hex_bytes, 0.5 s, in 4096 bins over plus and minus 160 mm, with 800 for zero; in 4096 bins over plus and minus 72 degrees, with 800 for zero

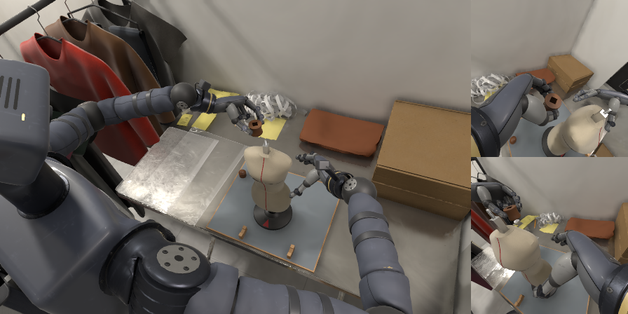R 69 746 541, -72 66 22, 28 -1 96, 96, tips 15 -18 119, 21 111 122, 4 113 122, -13 113 118, -28 111 98. L -37 666 675, 56 64 -52, -68 0 -74, 31, tips 15 -22 124, 23 -68 125, 6 -68 125, -10 -42 56, -22 -42 51. Base. Camera 1005, -11 76 64, 99 14 0

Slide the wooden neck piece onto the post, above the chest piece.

800800800800800800000800800800800800800800800800800800800800800800CA697F7746537F096FD41800800800800800800800800800800800800800800800800800800
